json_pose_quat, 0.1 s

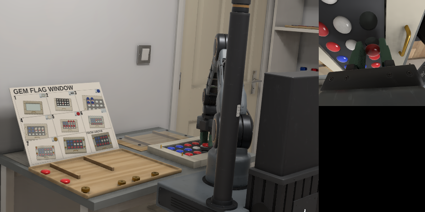R 404 -291 62, 0 0 -100, -100 -7 0, 31. Base. Camera -876 1197 561, 72 -67 -18, -67 -74 7
{"arm": {"position": [0.404, -0.291, 0.062], "rotation": [0.001, -0.731, 0.682, 0.000], "gripper": 0.031}, "base": [0.000, 0.000, 0.000]}

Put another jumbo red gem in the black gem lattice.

{"arm": {"position": [0.405, -0.291, 0.049], "rotation": [0.001, -0.732, 0.681, 0.000], "gripper": 0.027}}
